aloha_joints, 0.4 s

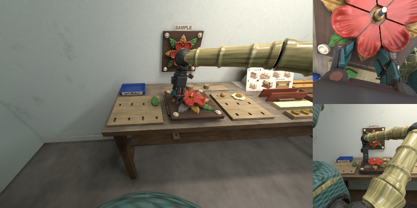R joints 121 20 71 97 -62 -80 -42, 706 63 45, 0 0 -100, -93 -36 0, 70. Torso joints 414. Camera 133 25 405, 76 24 -60, 30 -96 0
[2.113, 0.356, 1.238, 1.686, -1.076, -1.403, -0.741, 0.62, 0.414]

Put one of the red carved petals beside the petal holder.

[2.113, 0.357, 1.238, 1.686, -1.076, -1.403, -0.741, 0.39, 0.414]
